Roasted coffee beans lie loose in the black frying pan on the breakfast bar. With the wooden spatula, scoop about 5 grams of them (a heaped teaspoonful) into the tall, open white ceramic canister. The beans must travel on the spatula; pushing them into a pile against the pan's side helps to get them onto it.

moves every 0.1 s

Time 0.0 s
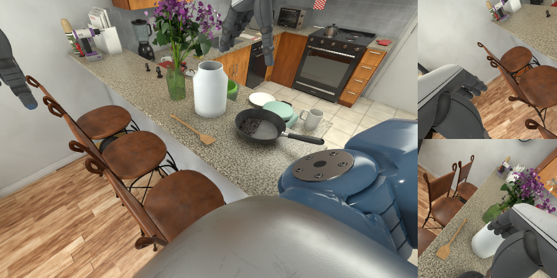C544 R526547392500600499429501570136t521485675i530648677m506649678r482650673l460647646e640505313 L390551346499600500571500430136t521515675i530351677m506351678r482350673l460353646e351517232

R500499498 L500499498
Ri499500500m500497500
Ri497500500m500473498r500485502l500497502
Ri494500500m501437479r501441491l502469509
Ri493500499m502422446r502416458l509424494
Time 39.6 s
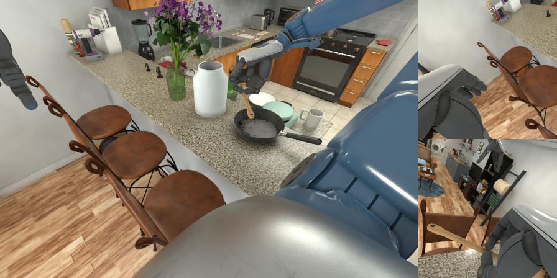C544 R528584399476594478404474495000t525555654i526581656m509564589r486561579l469559572e615483332 L390551346499600500571500430136t521515675i530351677m506351678r482350673l460353646e351517232

R467484518499508501500
R467489521499507501500
R467493522499507501500
R468497524499507501500
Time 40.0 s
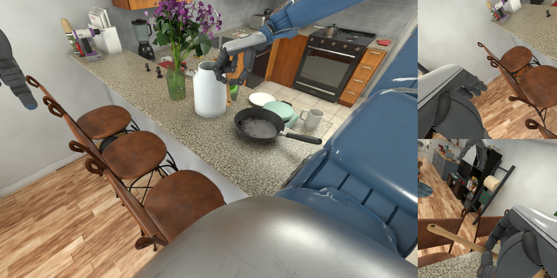C544 R514580408474594477403474504000t525555654i526581656m509564589r486561579l469559572e609483338 L391551346499600500571500430136t521515675i530351677m506351678r482350673l460353646e351517232

R469499524500507501500
R472501523500506502500
R475501521500505502500
R479501518500505501500
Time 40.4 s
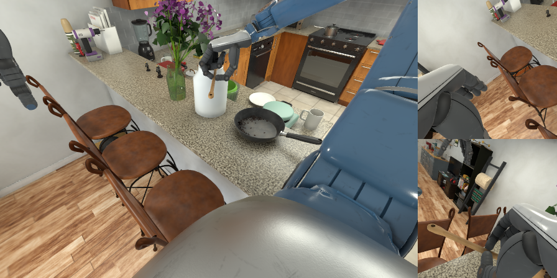C544 R504581417472593477404474511000t525555654i526581656m509564589r486561579l469559572e603485347 L391551346499600500571500430136t521515675i530351677m506351678r482350673l460353646e351517232

R482500515500505501500
R485499511
R489499509501503501500
R493500505
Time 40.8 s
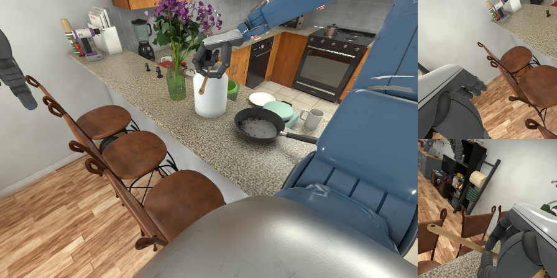C544 R496581423471593478405474516000t525555654i526581656m509564589r486561579l469559572e598487352 L391551346499600500571500430136t521515675i530351677m506351678r482350673l460353646e351517232

R496500502
hold
R500498499
hold
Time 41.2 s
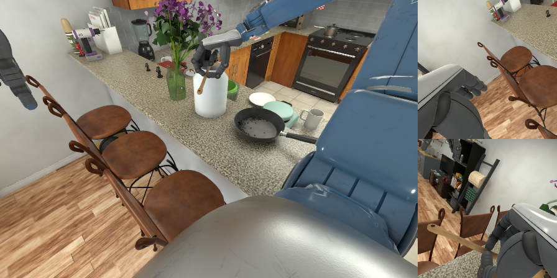C544 R496582424470593478405473517000t525555654i526581656m509564589r486561579l469559572e598487353 L391551346499600500571500430136t521515675i530351677m506351678r482350673l460353646e351517232

hold
R500497498498501501500
R500495499496500503500
R501491500493500506500
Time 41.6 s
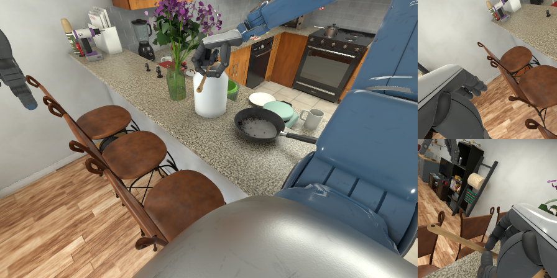C544 R495580424468591475406471518000t525555654i526581656m509564589r486561579l469559572e599488353 L391551346499600500571500430136t521515675i530351677m506351678r482350673l460353646e351517232

R501488501491500508500
R502485502488501511500
R502484503486502513500
R502484504486503515500
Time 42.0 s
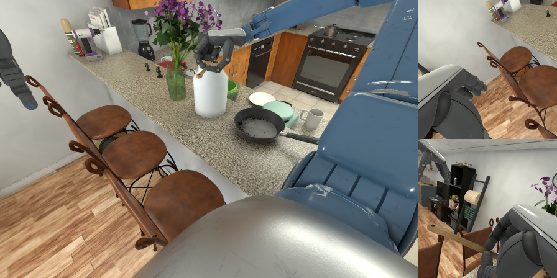C544 R495574425453579461412461526000t525555654i526581656m509564589r486561579l469559572e603497357 L391551346499600500571500430136t521515675i530351677m506351678r482350673l460353646e351517232

R501486504488504516500
R501488503490505517500e517537509
R502489503491506518500e518538506
R502491502493507519500
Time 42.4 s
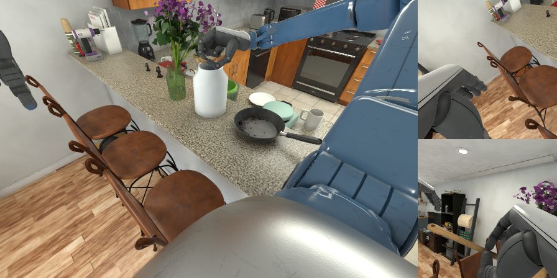C544 R495568427433560456426445538000t525555654i526581656m509564589r486561579l469559572e611510359 L391551346499600500571500430136t521515675i530351677m506351678r482350673l460353646e351517231

R502493502494508519500
R501494502495508518500
R501494502495509518500
R501494502495509518500
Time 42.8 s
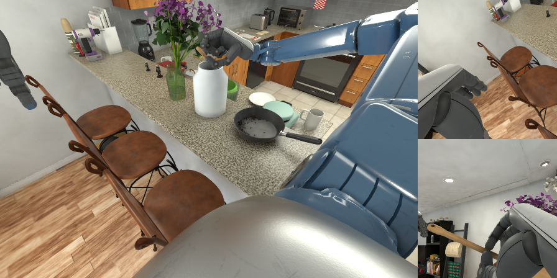C544 R494565430415537462448432551000t525555654i526581656m509564589r486561579l469559572e619523357 L390550346500600500571500430136t521515675i530351677m506351678r482350673l460353646e351517231

R501495501496509517500
R501496501496509515500
R500496501496508513500
R500496500497506510500
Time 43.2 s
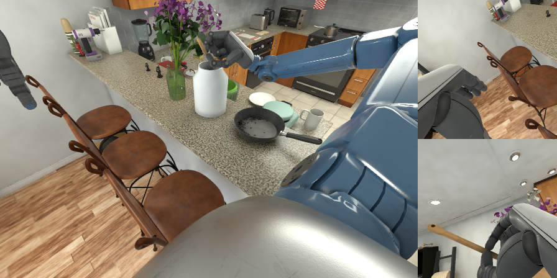C544 R494563432406517472469426560000t525555654i526581656m509564589r486561579l469559572e622530357 L390550346500600500571500430136t521515675i530351677m506351678r482350673l460353646e351517231

R500497499499503506500
hold
R500498498500500501500
Rt501511494
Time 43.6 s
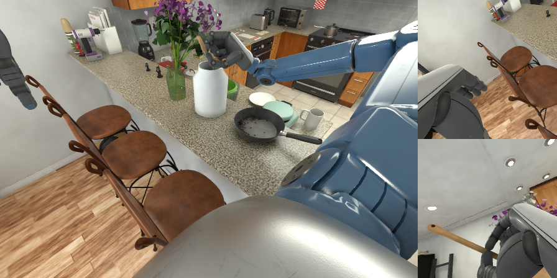C544 R494562432404513473473425561000t525555654i526581656m509564589r486561579l469559572e622532357 L391551346499600500571500430136t521515675i530351677m506351678r482350673l460353646e351517231

hold
hold
hold
R499499497501499498500
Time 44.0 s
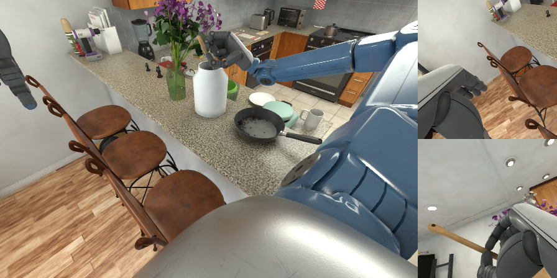C544 R494562432405513473473425561000t525555654i526580656m509564589r486561579l469559572e622532357 L391550346499600500571500430136t521515675i530351677m506351678r482350673l460353646e351517232

R499500496502498496500
R499500494504496492500
R498501492505494488500
R496501490507492483500
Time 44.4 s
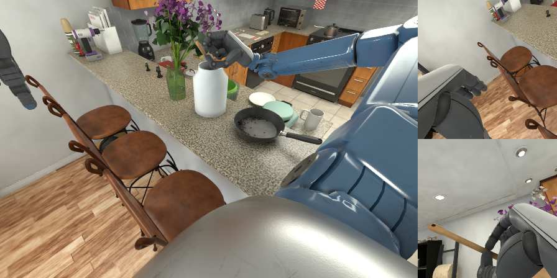C544 R493564430409527468459427555000t525555654i526580656m509564589r486561579l469559572e622529357 L390550346499600500571500430136t521515675i530351677m506351678r482350673l460353646e351517231

R495502488509491479500
R495502487510492475500e485463500
R496503486511495473500e480449496
R497502485511500472500
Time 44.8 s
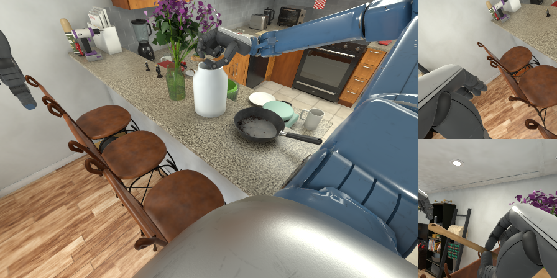C544 R492568425428560465431440540000t525555654i526580656m509564589r486561579l469559572e617514355 L390550346499600500571500430136t521515675i530351677m506351678r482350673l460353646e351517231

R497502486512506474500
R499501488511513477500
R502500490511519481500
R504501492509524484500
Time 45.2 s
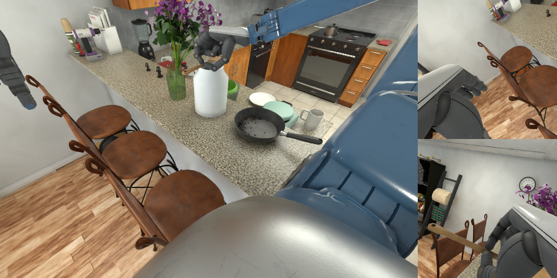C544 R493570423444581485423455545000t525555654i526580656m509564589r486561579l469559572e612489342 L391550346500600500571500430136t521515675i530351677m506351678r482350673l460353646e351517232

R503505494507526486500
R499512494503527487500
R494519494500527488500
R488527494495527490500
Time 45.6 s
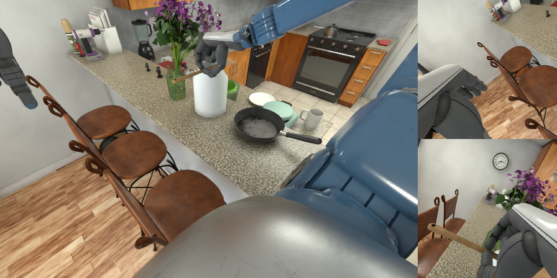C544 R493577423461592508440468573000t525555654i526580656m509564589r486561579l469559572e609478333 L391550346499600500571500430136t521515675i530351677m506351678r482350673l460353646e351517233

R485533493492528492500
R482539492490528495500
R481542491489527497500e477518544
R482545492490527499500e474525550
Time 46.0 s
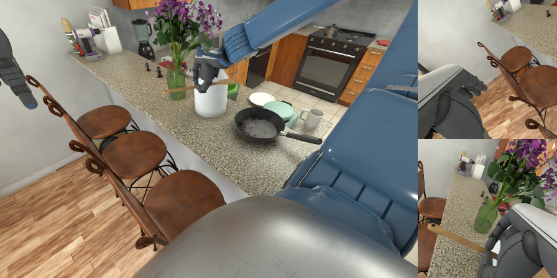C544 R487594421470595507472484595000t525555654i526580656m509564589r486561579l469559572e601480343 L391551346499600500571500430136t521515675i530351677m506351678r482350673l460353646e351517232

R483544493492527500500e476535553
R486539493494524501500e478538549
R488533494496520501500e477534542
R489529494497518500500e472528537
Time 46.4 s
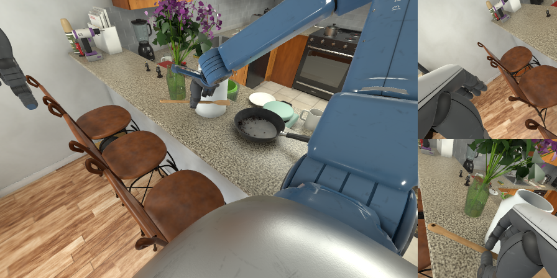C544 R482608419472596509501491600000t525555654i526580656m509564589r486561579l469559572e592493361 L391551346499600500571500430136t521515675i530351677m506351678r482350673l460353646e351517232

R490528494498518500500e464521533
R491528495499518500500e455512529
R491529496499518500500e449507525
R490531496499518500500e445508524
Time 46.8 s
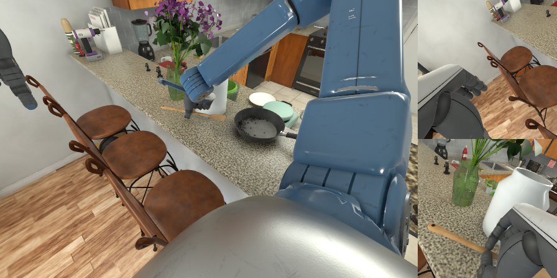C544 R477622418475596515530493595000t525555654i526580656m509564589r486561579l469559572e577499373 L391551346499600500571500430136t521515675i530351677m506351678r482350673l460353646e351517232

R490532496499519500500e442511523
R492533496499518500500e447516521
R495530497499514500500e463525519
R498525498499509500500e479528516
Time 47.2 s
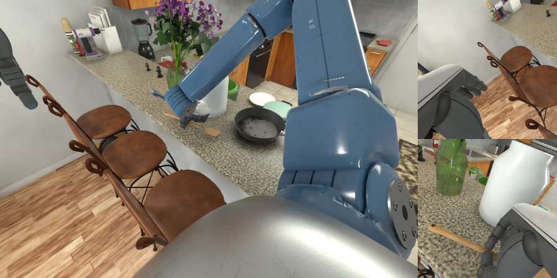C544 R475636417479596519552494585000t525555654i526580656m509564589r486561579l469559572e558505381 L391551346499600500571500430136t521515675i530351677m506351678r482350673l460353646e352517232

R501520500500505500500e487522512
R503517500500503500500
R502512499
R500507499
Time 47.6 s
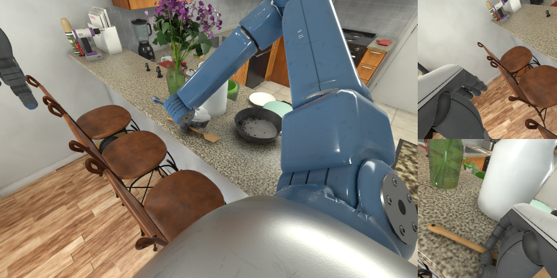C544 R475643418480596519555495583000t525555654i526580656m509564589r486561579l469559572e554512384 L391550346499600500571500430136t521515675i530351677m506351678r482350673l460353646e352517232

R500503499500500500500
hold
hold
hold
Rt500507497i501493496
